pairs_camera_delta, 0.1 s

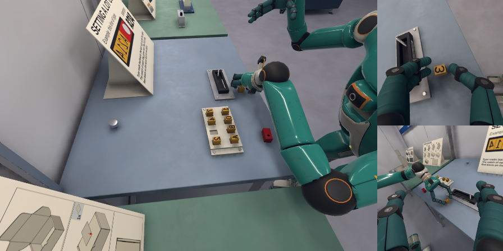R 297 -392 670, -55 76 -33, -77 -31 56, 126, tips 0 -75 146, 12 74 147, -12 74 147. L 213 -157 733, -7 -10 99, 94 31 10, 32, tips 0 25 145, 12 -24 146, -12 -25 147. Base. Camera 495, 0 -64 -77

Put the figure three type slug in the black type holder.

L: position x=+0 y=+0 z=+0 grip=-3 thumb thumb_x=+0 thumb_y=-4 thumb_z=+0 index index_x=+0 index_y=+0 index_z=+0 middle middle_x=+0 middle_y=+5 middle_z=+0 | base forward=+0 left=+0 turn_left=+0.0
